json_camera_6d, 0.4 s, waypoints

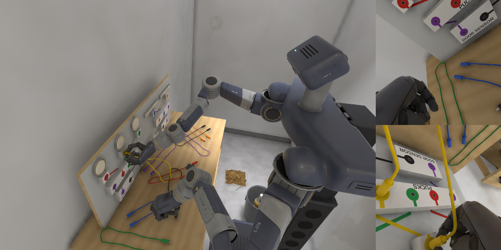R -270 122 868, -99 -13 7, -14 98 -15, 0, tips 16 35 107, 19 55 109, 6 45 63, -10 43 55, -23 42 51. L -85 344 768, -3 88 48, 100 4 -2, 11, tips 17 -28 106, 17 -66 108, 6 -43 74, -10 -40 66, -22 -39 60. Base. Camera 878, 2 -80 -59
{"right": {"position": [-0.270, 0.122, 0.868], "rotation": [0.049, 0.157, 0.986, -0.142, 0.979, -0.148], "gripper": 0.000, "thumb": [0.016, 0.035, 0.107], "index": [0.019, 0.055, 0.109], "middle": [0.006, 0.045, 0.063], "ring": [-0.010, 0.043, 0.055], "little": [-0.023, 0.042, 0.051]}, "left": {"position": [-0.085, 0.344, 0.768], "rotation": [0.033, -0.482, 0.876, 0.999, 0.040, -0.015], "gripper": 0.011, "thumb": [0.017, -0.028, 0.106], "index": [0.017, -0.066, 0.108], "middle": [0.006, -0.043, 0.074], "ring": [-0.010, -0.040, 0.066], "little": [-0.022, -0.039, 0.060]}, "base": [0.000, 0.000, 0.000]}

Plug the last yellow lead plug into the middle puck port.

{"right": {"position": [-0.266, 0.123, 0.870], "rotation": [0.052, 0.156, 0.986, -0.141, 0.979, -0.148], "gripper": 0.006, "thumb": [0.016, 0.030, 0.107], "index": [0.017, 0.060, 0.108], "middle": [0.006, 0.045, 0.063], "ring": [-0.010, 0.043, 0.055], "little": [-0.022, 0.042, 0.051]}, "left": {"position": [-0.085, 0.344, 0.768], "rotation": [0.033, -0.481, 0.876, 0.999, 0.041, -0.015], "gripper": 0.011, "thumb": [0.017, -0.028, 0.106], "index": [0.017, -0.066, 0.108], "middle": [0.006, -0.043, 0.074], "ring": [-0.010, -0.040, 0.066], "little": [-0.021, -0.039, 0.060]}, "base": [0.000, 0.000, 0.000]}
